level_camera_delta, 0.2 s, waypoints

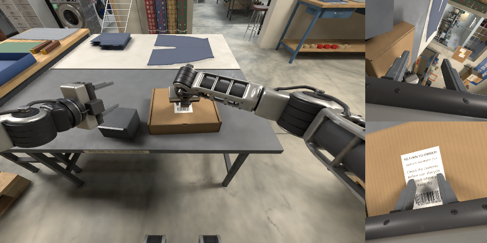R 4 403 474, -3 85 53, 100 0 5, 40. L -222 277 361, 30 32 90, -2 -94 34, 60. Base. Head 0 48. Camera 484, 0 74 67, 100 0 0

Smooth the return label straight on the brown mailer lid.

R500496497500500500500 L500500500500500501500 B500500500 E497500
